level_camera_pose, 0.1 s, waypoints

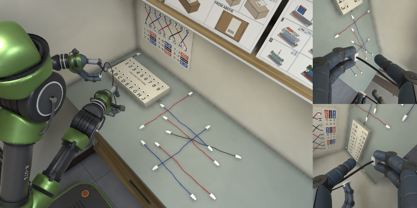R -162 843 739, 24 71 66, -21 70 -68, 30, tips 0 -24 145, 12 23 147, -12 23 147. L -238 825 883, 72 67 20, 67 -74 8, 31, tips 0 25 145, 12 -23 147, -12 -23 147. Base. Camera 1218, 0 76 65, 100 0 0
R460711435524571566479570432030t500500500i500500500m500500500 L440706471572567520567426508031t500500500i500500500m500500500 B500500500

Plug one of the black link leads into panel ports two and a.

R459717435524572565479570432029t500499501i500501499m500499499 L440713471571567520567426508032i500498500m500501500
